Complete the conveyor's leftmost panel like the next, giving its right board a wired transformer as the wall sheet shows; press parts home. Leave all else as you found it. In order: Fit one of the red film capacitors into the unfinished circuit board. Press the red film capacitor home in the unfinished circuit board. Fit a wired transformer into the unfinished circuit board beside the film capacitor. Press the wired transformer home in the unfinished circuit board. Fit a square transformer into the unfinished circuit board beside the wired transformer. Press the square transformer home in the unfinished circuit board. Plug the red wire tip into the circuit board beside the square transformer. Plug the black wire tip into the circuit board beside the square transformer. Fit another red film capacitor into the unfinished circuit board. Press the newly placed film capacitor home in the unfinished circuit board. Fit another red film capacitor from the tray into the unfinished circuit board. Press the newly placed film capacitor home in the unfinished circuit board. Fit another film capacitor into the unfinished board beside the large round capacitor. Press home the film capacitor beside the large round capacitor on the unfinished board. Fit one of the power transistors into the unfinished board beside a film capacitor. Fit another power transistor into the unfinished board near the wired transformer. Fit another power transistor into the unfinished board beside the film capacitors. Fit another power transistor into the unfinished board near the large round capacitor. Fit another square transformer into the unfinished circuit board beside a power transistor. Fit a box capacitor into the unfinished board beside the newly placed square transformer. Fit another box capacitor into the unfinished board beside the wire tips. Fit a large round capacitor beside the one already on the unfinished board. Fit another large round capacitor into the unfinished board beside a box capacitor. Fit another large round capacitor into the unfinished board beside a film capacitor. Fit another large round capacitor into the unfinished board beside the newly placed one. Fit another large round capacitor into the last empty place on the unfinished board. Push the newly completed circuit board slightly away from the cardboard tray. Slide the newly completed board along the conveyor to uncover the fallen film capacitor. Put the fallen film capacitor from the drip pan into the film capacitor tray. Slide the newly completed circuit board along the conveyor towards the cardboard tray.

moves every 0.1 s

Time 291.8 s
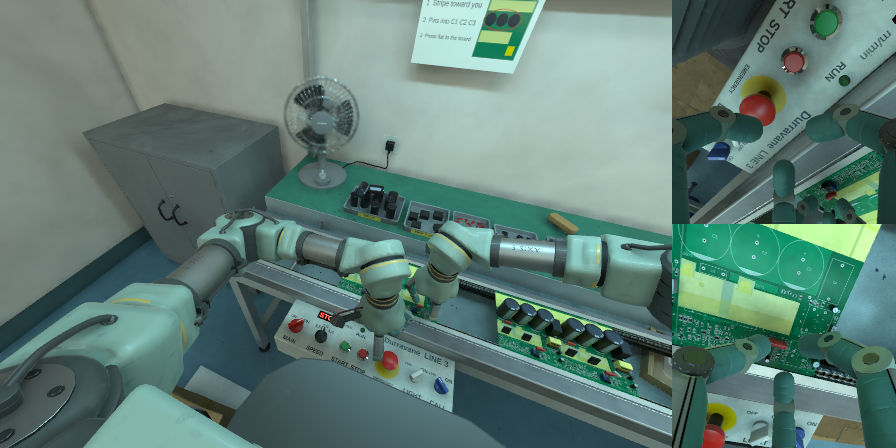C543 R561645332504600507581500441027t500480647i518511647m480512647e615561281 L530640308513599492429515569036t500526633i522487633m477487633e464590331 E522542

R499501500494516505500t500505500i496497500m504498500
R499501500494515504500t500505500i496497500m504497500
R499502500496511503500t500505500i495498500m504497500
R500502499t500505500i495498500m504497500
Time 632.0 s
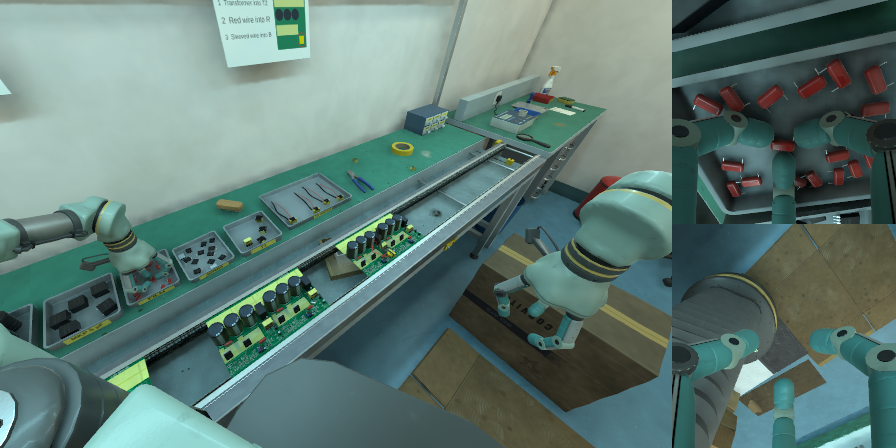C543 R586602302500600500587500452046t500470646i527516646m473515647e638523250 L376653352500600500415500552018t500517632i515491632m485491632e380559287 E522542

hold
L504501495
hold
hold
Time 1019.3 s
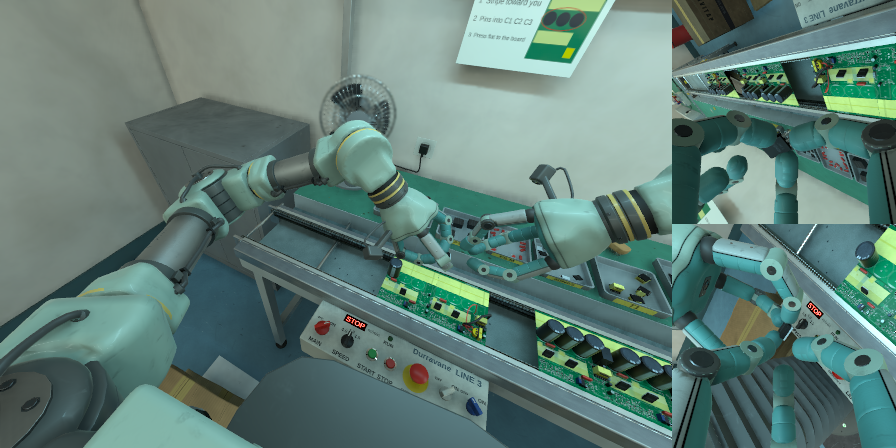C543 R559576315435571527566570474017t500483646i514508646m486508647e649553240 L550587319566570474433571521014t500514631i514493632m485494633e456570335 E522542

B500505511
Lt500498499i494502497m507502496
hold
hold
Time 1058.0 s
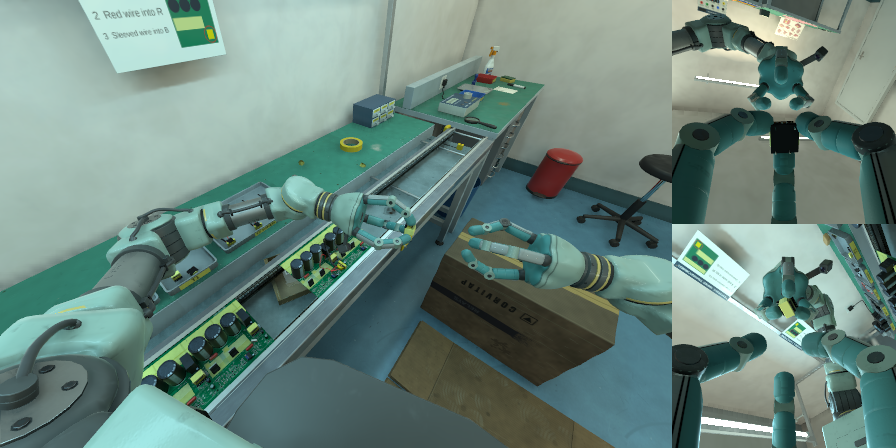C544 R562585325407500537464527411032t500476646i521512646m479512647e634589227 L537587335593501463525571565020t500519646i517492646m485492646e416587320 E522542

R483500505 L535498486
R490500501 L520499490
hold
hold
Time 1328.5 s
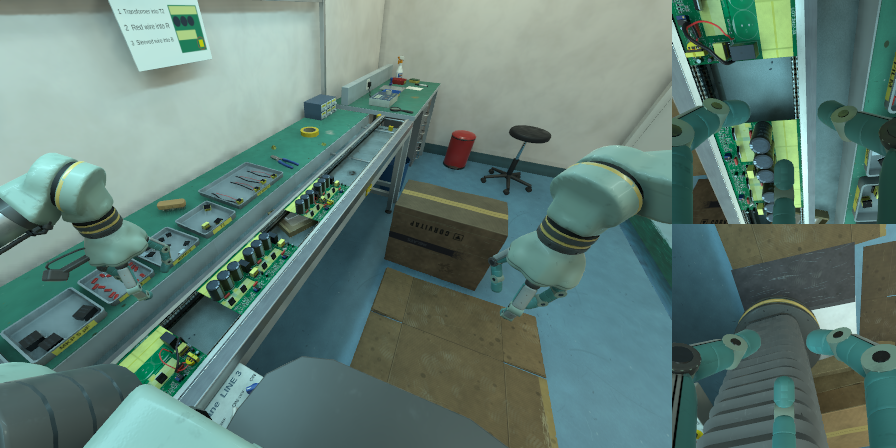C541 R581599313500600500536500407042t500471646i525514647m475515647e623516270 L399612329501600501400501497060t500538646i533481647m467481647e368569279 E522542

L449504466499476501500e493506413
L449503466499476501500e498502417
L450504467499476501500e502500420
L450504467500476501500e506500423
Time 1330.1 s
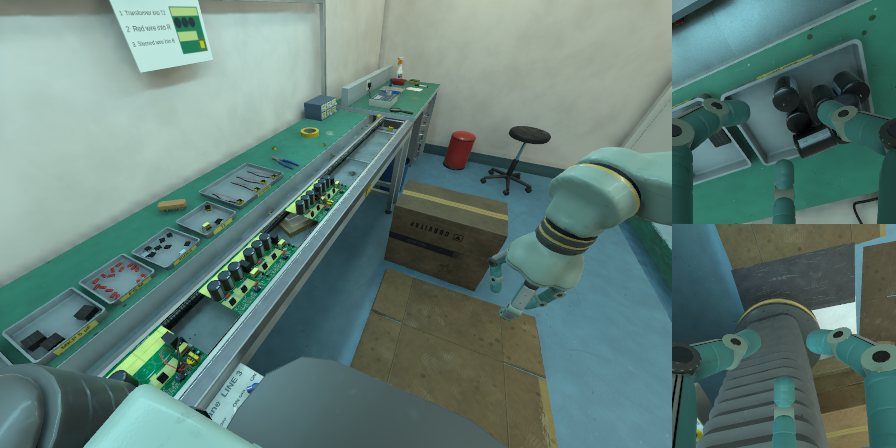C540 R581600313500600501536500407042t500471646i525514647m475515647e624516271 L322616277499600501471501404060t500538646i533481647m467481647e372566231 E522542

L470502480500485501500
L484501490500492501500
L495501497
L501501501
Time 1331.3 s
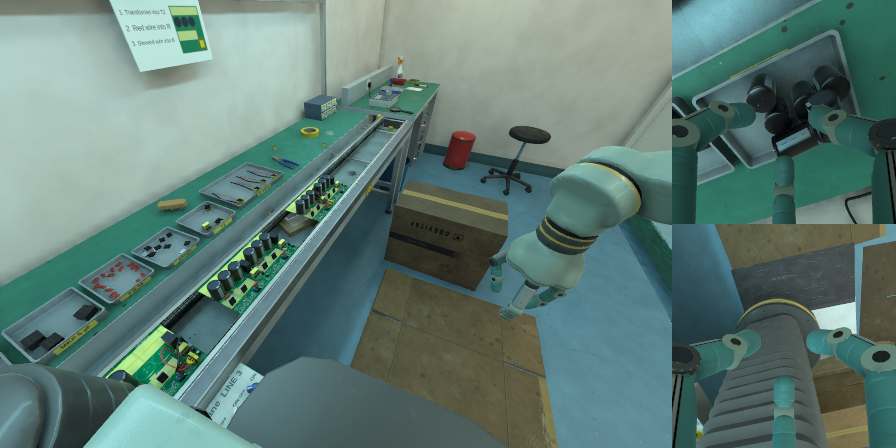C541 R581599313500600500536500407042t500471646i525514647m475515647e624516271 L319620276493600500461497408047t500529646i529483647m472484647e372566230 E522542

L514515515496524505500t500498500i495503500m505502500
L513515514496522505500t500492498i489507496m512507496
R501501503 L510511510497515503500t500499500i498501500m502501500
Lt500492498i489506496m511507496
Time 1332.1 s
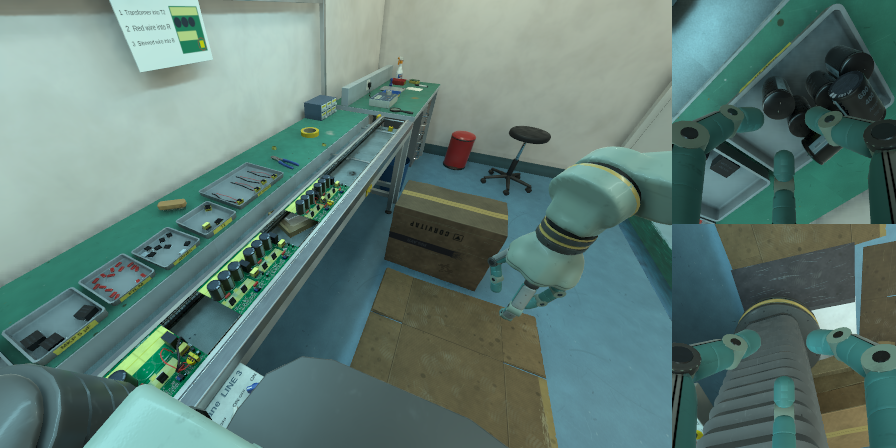C541 R581600313500600501536500407042t500471646i525514647m475515647e624516271 L323624280487599498440490421039t500528647i523486647m476486647e372568230 E522542

Lm499499500
L501507501
L501520501e507507485
L501529501
L501529501
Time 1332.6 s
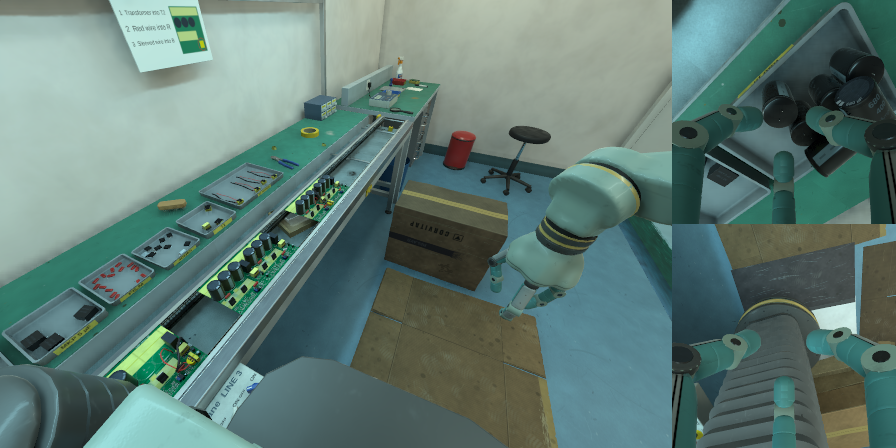C541 R581600313500600501536500407042t500471646i525514647m475515647e624516271 L323630279487599498440490421039t500528647i524486647m476486647e372570230 E522542

L501523501e507510486
L501518501e506505486
L502514500e506501485
L502510501e506504486
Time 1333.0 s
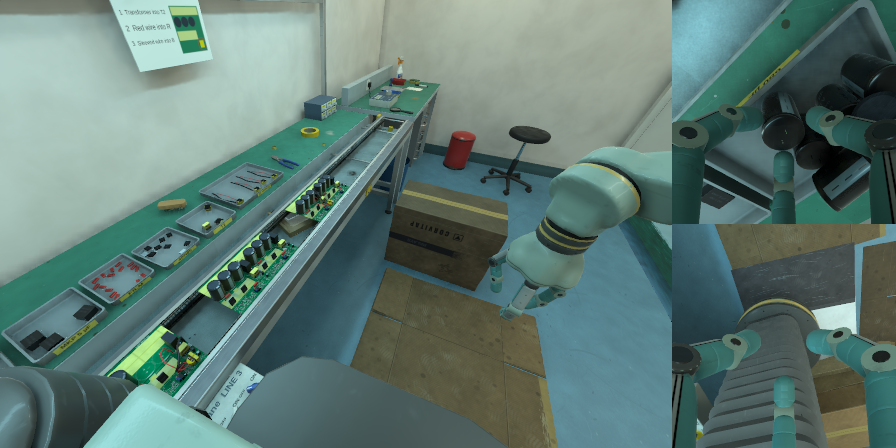C541 R581600313500600500536500407042t500471646i525514647m475515647e624516271 L323637279487599498440490421039t500528647i524486647m476486647e372571230 E522542

L502507501
hold
L501502501
hold
Lt500495500i495503500m504503500
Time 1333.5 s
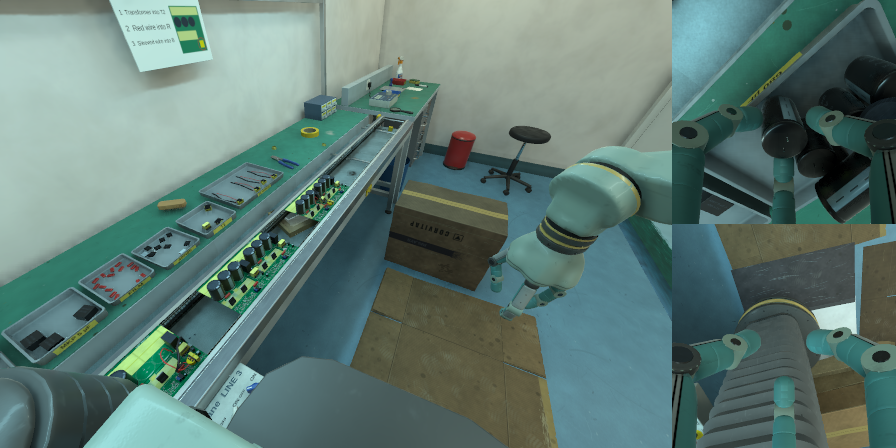C541 R581600313500600501536500407042t500471646i525514647m475515647e624516271 L323639279487599498440490421039t500528647i524486647m476486647e373572230 E522542

hold
Lt500495500m504503500
Lt500495500i499500500m501500500
Lt500496498i494503497m506503497
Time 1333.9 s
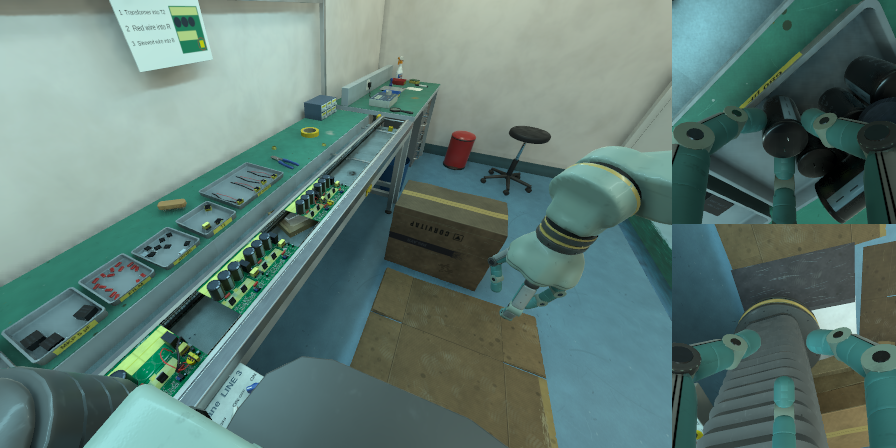C541 R581600313500600501536500407042t500471646i525514647m475515647e624516271 L323639279487599498440490421032t500523647i521488647m478488647e373572230 E522542

Lt500490495i486508493m514507493
Lt500485493i479513489m521512489
Lt500485493i479513488m521512489
hold
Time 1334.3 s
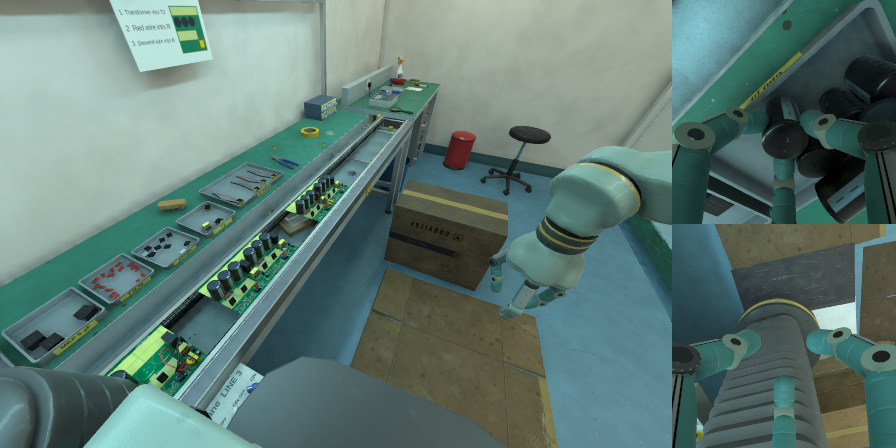C541 R581600313500600501536500407042t500471646i525514647m475515647e624516271 L323639279487599498440490421029t500522646i519489646m480489646e373572230 E522542

Lt500485493i480511489
hold
Li479511489
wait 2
R501499505501503503500 L501497501
R501498507503506507500 L501492501
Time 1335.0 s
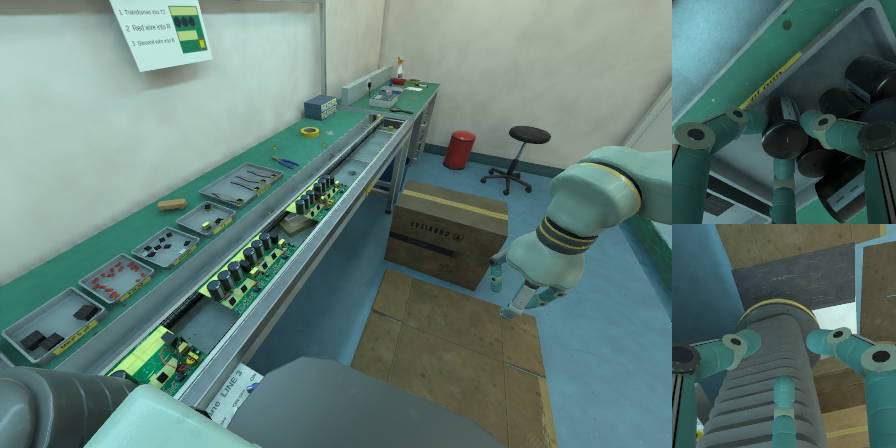C541 R581599313500600501535501406042t500471646i525514647m475515647e624516270 L323639279487599498440490421029t500522646i519489646m480489646e373572230 E522542

R501498508504508509500 L502484502
R501498508503508510500 L502478502
R500498508503508510500 L502474502
R500497509503508510500 L501474501
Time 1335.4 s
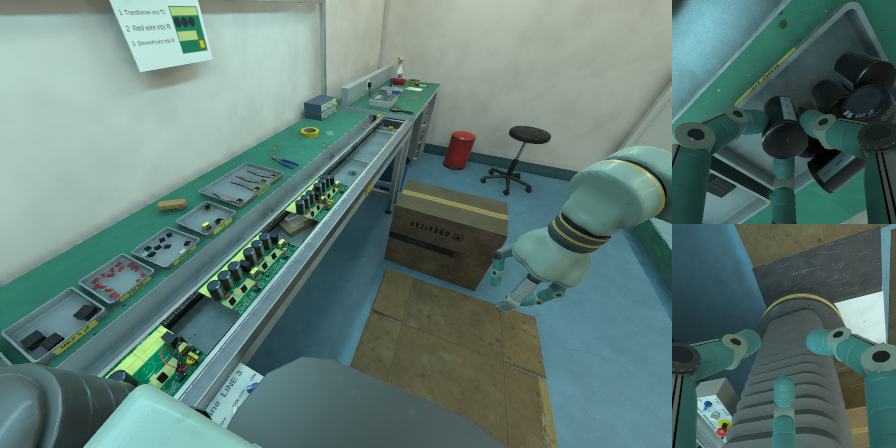C540 R580598316488599506525509403042t500471646i525514647m475515647e629520267 L323631279487599498440490421029t500522646i519489646m480489646e372567230 E522542

R500497509503508510500 L501474502
R501498508502508510500 L502474501
R501498508502508510500 L506473503
R501498508502508510500 L512473505
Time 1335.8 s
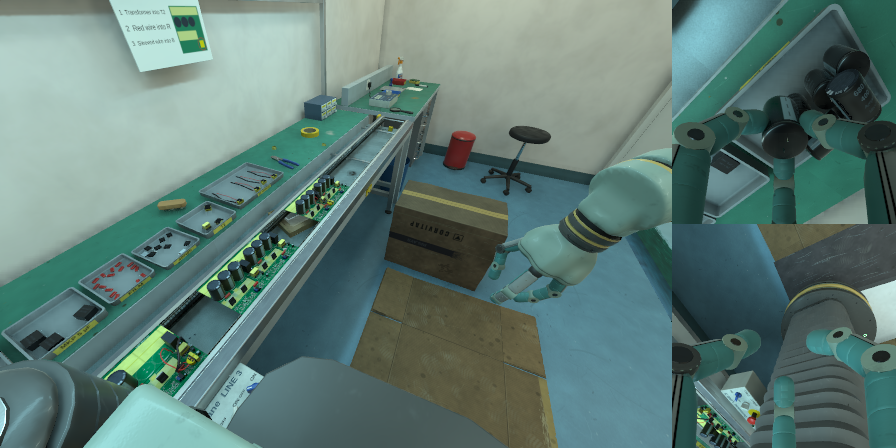C541 R579597318477597511513514402042t500471646i525514647m475515647e633524263 L323621279487599498440490421029t500522646i519489646m480489646e372560229 E522542

R501498508502508511500 L527473510e509490477
R501497509501508511500 L542474515
R502498509501507511500 L553476518
R502498509501507510500 L556478519499501499500
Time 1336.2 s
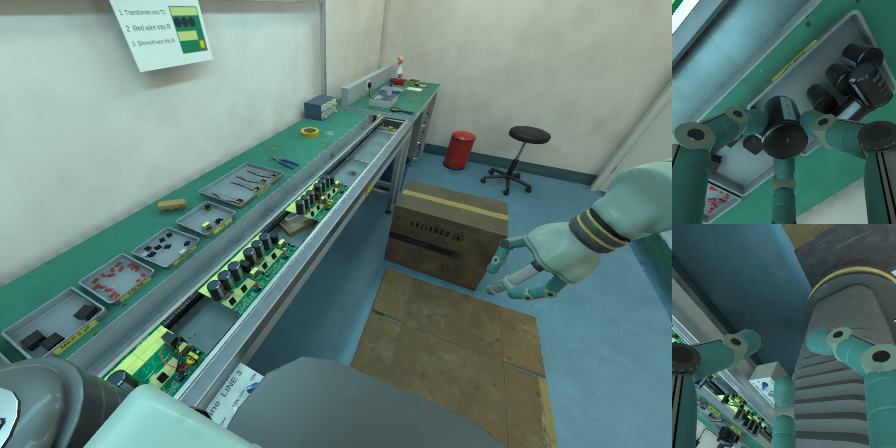C540 R579596320466592516501518402042t500471646i525514647m475515647e636529260 L336611284486599498440490421029t500522646i519489646m480489646e372555228 E522542

R502498508501507510500 L557484521498505494500
R501498508501507511500 L558489522496509489500
R501498508500507511500 L558493523495512486500e501497498
R502498509500507511500 L557494523494513485500
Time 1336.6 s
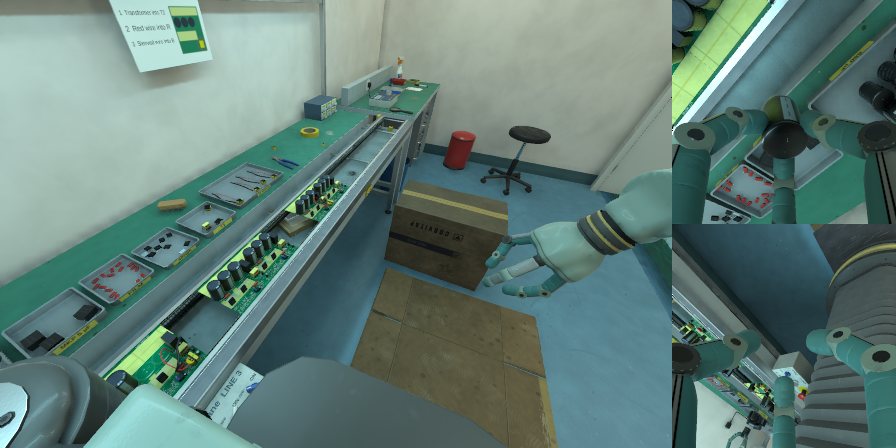C540 R578595322456588520491518402042t500471646i525514647m475515647e639534257 L354607290494600496434493425029t500522646i519489646m480489646e370552233 E522542

R502498509500507511500 L557495524495513485500
R502499508500507511500 L557496523496513484500
R502498508500507511500 L558495522497513484500
R502498508499507511500 L558495522497513484500e499510502
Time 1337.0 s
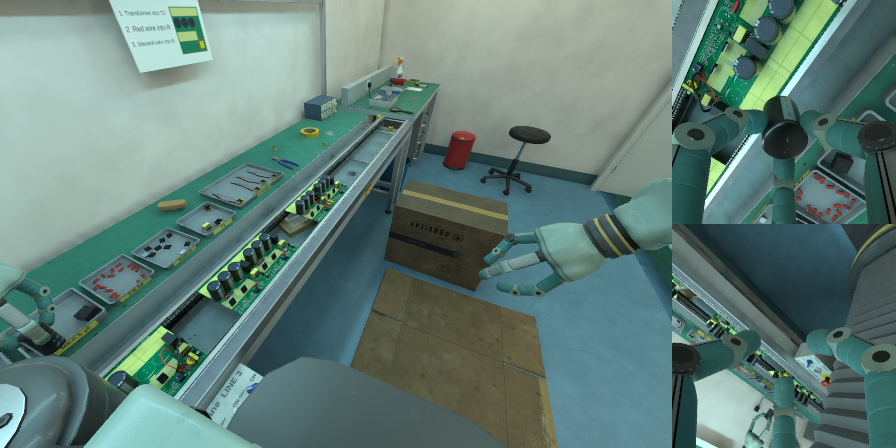C541 R577594324447581525480516403042t500471646i525514647m475515647e641539255 L376605298512599489422503438029t500522646i519489646m480489646e367553244 E522542

R502498508499506511500 L557495523498512484500e499514504
R502499508499506512500 L557496523498512484500e499515505
R502499509499506512500 L557496523499512483500e500516507
R503499509499506512500 L558496523500512483500e500517506
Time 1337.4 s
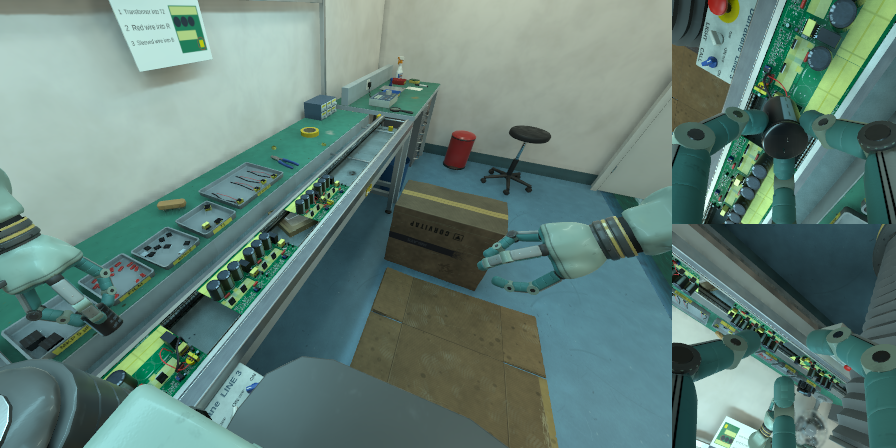C541 R576592327436571529469511406042t500471646i525514647m475515647e642543253 L400601307531593482414520453029t500522646i519489646m480489646e366558259 E522542

R503499508498505511500 L558496523500511483500e501517509
R503499508498505511500 L558496522501511483500e501515507
R502499508498505512500 L558496522501511483500e502514510
R502499509498505512500 L558496522502511482500e502511509
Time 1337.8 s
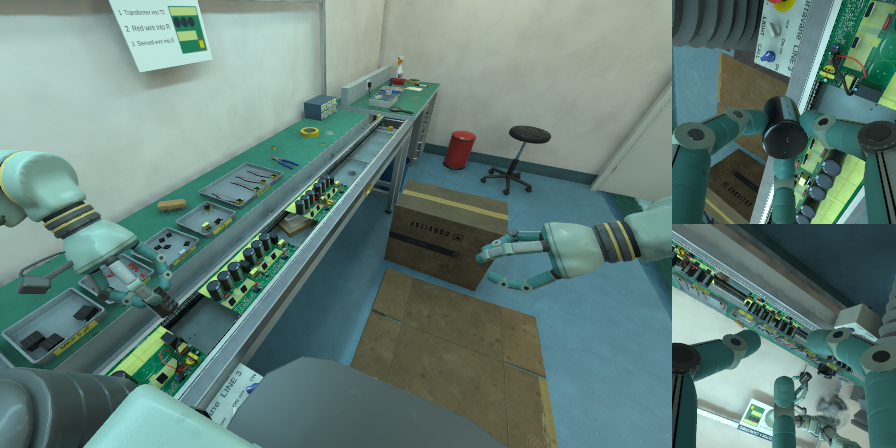C541 R576591329429562532461504408042t500471646i525514647m475515647e643548252 L422599314547585478414538466029t500522646i519489646m480489646e367563274 E522542

R502500508498505512500 L558496523502510482500e502510509
R502500509498505512500 L558496523503510482500
R502500508498504512500 L558495523504509482500
R502499508498504512500 L558496523504509482500
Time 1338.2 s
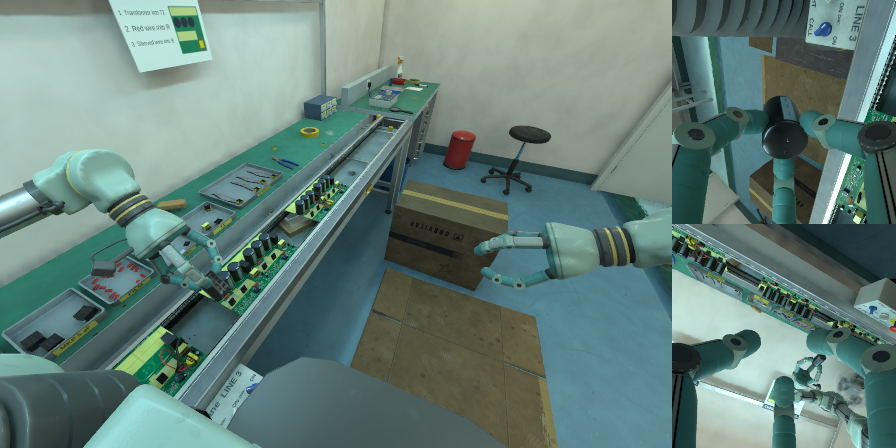C541 R575591331422551536456495410042t500471646i525514647m475515647e644554252 L444597322561574473421557478029t500522646i519489646m480489646e370561289 E522542

R503499508497504512500 L558496523504508481500
R502500508497504512500 L559496523505508481500
R502500509497503512500 L559495523505508481500
R501500509497503512500 L558495523506507481500
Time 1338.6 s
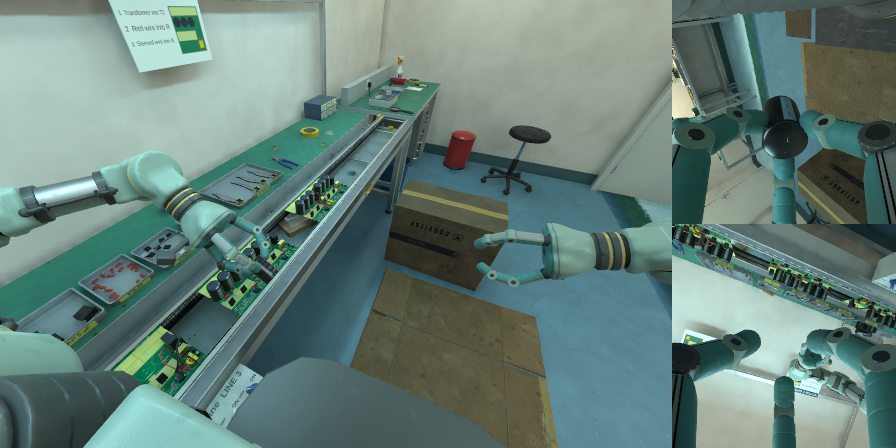C541 R574589333417540538453485413042t500471646i525514647m475515647e644559251 L465595330573561470434575490029t500522646i519489646m480489646e377555305 E522542

R502500509497503512500 L558496524506506481500
R501500508497503512500 L557497524506506481500
R502500508497502513500 L557496524507505481500
R501500508497502513500 L557496524507505481500
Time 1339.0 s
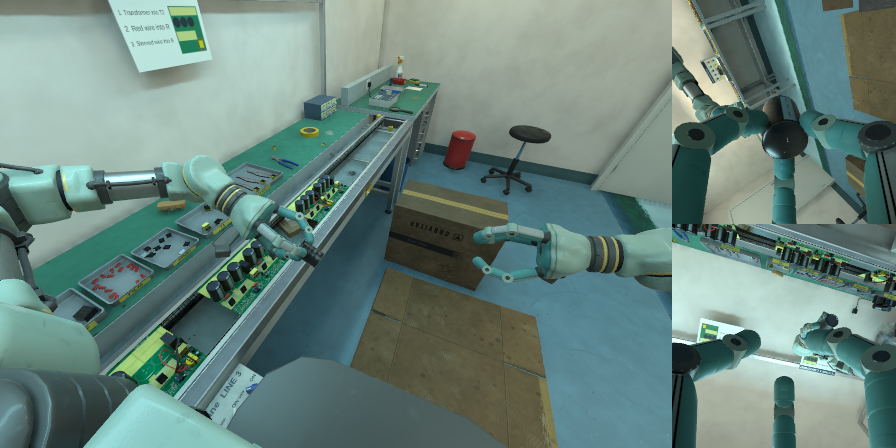C541 R573588335413528540453474416042t500471646i525514647m475515647e643564252 L487592337583545467453588501029t500522646i519489646m480489646e388553321 E522542

R501500509497502513500 L557497524507504482500e518503519
R501500509497502512500 L557498524507503482500
R501500509497501512500 L557498524508502482500
R501500509497501512500 L558497524508502481500
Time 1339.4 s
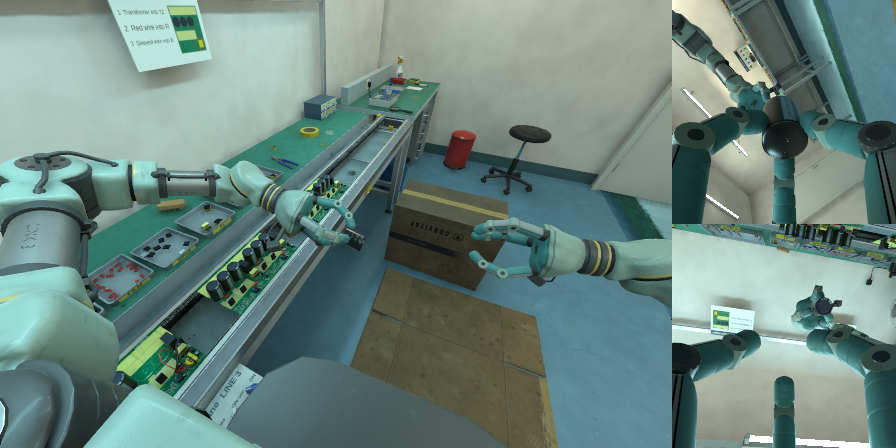C541 R572587338410516541456463418042t500471646i525514647m475515647e642570253 L509590345590528466475596512029t500522646i519489646m480489646e403556335 E522542

R499500509497501512500 L558497525508502481500
R496501510497501512500 L558498524508501481500
R490502511498500508500 L559499520508500483500
R486502512 L558500514506499486500
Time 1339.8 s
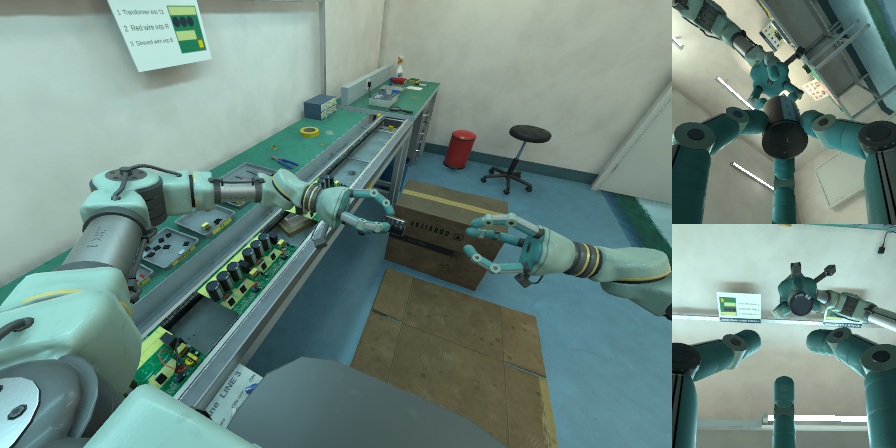C541 R570586340409504541461455420042t500471646i525514647m475515647e640575255 L530587352593510466498598522029t500522646i519489646m480489646e420568344 E522542

R486502511e505491492 L549501505504499491500
R489502509 L536503499
R494503506 L520503498i480512488m519511490
L509503500
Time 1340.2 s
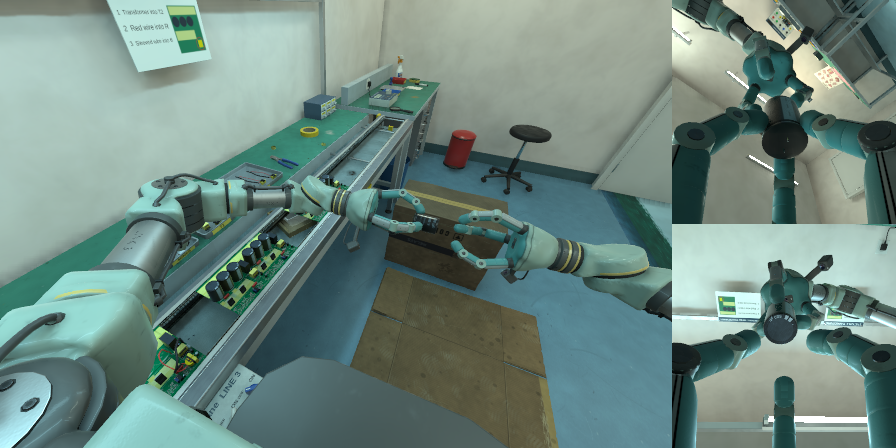C541 R565586342409504541462455420042t500471646i525514647m475515647e638574258 L545587352594504467505597525029t500522646i519489646m480489646e431573347 E522542

hold
hold
hold
B500499503
B500498510
